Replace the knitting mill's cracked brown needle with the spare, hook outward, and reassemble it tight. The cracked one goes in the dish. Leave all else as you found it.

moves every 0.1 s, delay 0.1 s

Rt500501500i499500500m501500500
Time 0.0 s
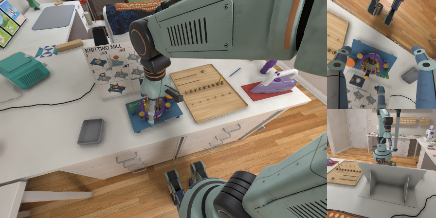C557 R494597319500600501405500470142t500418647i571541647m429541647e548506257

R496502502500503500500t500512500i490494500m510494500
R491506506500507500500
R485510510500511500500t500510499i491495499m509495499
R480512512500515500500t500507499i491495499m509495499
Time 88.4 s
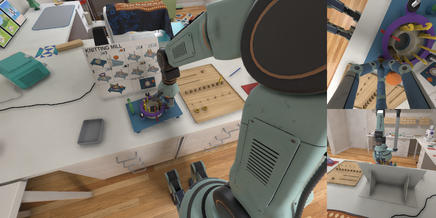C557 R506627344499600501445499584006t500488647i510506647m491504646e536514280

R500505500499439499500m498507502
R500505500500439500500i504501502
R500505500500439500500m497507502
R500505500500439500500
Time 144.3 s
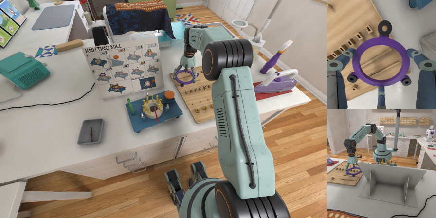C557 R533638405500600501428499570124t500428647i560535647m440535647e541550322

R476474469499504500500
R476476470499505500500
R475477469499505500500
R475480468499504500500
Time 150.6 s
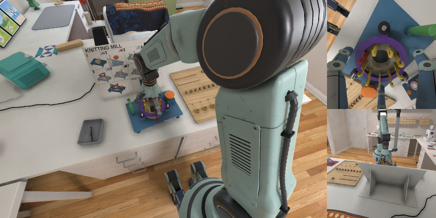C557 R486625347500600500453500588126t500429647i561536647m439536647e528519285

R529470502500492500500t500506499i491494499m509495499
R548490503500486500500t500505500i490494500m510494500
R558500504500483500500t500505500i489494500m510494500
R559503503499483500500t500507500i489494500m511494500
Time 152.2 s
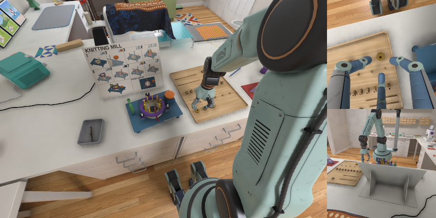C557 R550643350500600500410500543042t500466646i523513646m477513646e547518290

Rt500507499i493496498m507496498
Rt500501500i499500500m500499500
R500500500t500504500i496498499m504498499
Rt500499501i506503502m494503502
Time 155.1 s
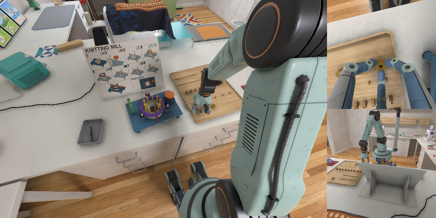C557 R550654351500600500410500543022t500480646i515508647m483510646e546523297

hold
hold
R499489500
R496477500500498500500i487494493
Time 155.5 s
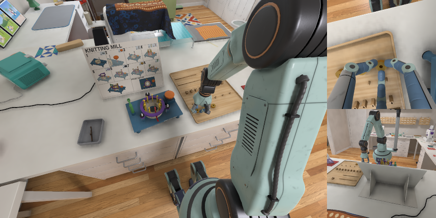C557 R550654350500600500410500543021t500481646i515508646m483510646e546522296

R484469497500493500500
R471467496500489500500t500509497i488494494
R462467495500485500500
R458468494499482500500t500496504i505503505m496503505
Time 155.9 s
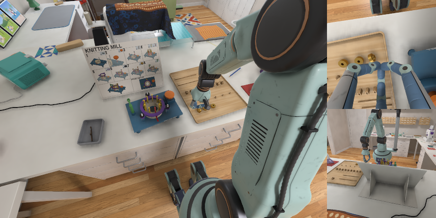C557 R541640349500600501405500532000t500490643i505503641m493503642e543516286

R456469494499482500500t500497504i504503505
R466476495500486500500t500499503i502502504m498502504
R485489498500494501500t500503501i498499502m502499501
Rt500505500i496498500m504498500
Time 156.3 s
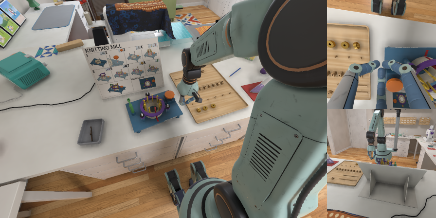C557 R526629347501600501400501509007t500488647i509505646m489506647e541513279

Rt500505500i495497500m505498500
R504502501500497500500t500498500i503502500m499501500
R513506503500490500500
R523511506500483500500
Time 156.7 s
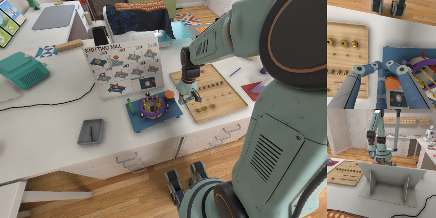C557 R527629348500600500400500505003t500490647i508505647m492505647e542514280

R531514509500477500500
R535516510500474500500
R537517510500474500500
R535516509500475500500
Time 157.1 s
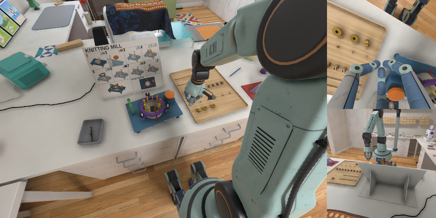C557 R541636351500600500404500471007t500488647i510506647m490506647e544517287

R531514508500476500500
R525511507501480500500
R519509505501486499500
R513506503500491499500
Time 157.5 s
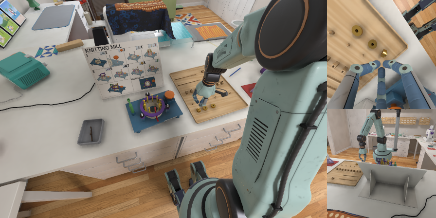C557 R554642355500600500420500440007t500488647i510506647m490506647e548520292

R507503502500495500500
R503501501500497500500
hold
hold
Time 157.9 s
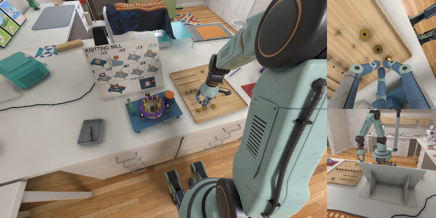C557 R556643355500600500423500436007t500488647i510506647m490506647e549520293

R500500500
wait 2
R501505500
R501510500
R501512499
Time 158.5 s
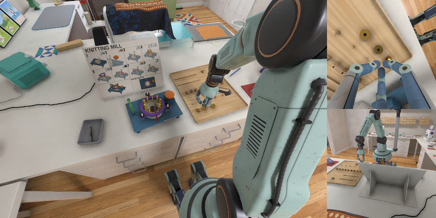C557 R557644355500600500423500436007t500488647i510506647m490506647e549521294

R501511499
R501511499
R501511499
R498509498
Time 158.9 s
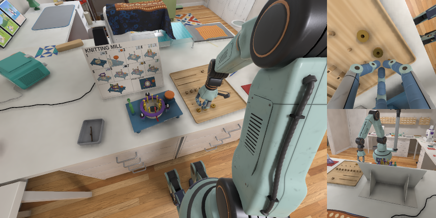C557 R557650355500600499423499436007t500488647i510506647m490506647e549523297

R495506496
R493503494
R492501493
R491500493
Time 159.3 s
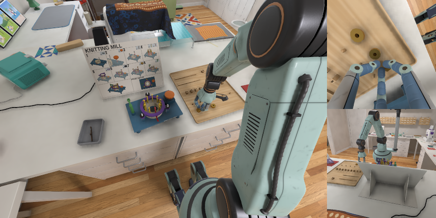C557 R555651353500600500423500436007t500488647i510506647m490506647e548523297

R491500494
R492498494
R494495495
R497492498
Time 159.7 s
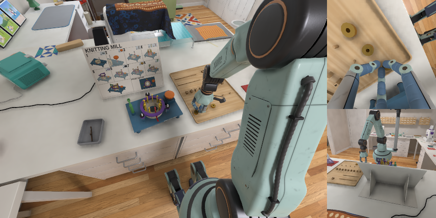C557 R551651350500600500423500436007t500488647i510506647m490506647e547521295

R499490499
R500489500
R500489501
R500489500
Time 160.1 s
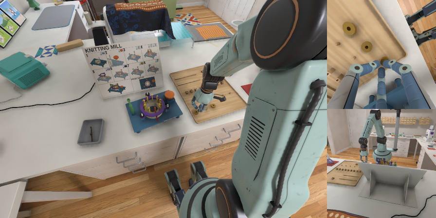C557 R551646350500600500423500436007t500488647i510506647m490506647e547519291

R500489500
R500490500
R500491500
R500494501
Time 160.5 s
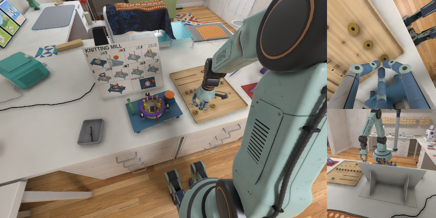C557 R551642350500600500423500436007t500488647i510506647m490506647e547518289

R500497501
R500499500
hold
hold
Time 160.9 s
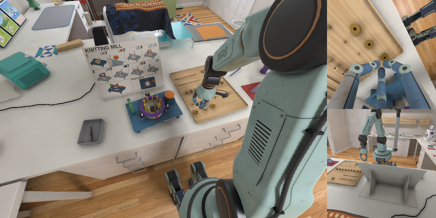C557 R551640350500600500423500436007t500488647i510506647m490506647e547517288

hold
R498503498500511500500t500488500i510505500m490506500
R496506495500522500500t500487500i511506500m488507500
R495507495500522499500
R496505497500517499500i505503500
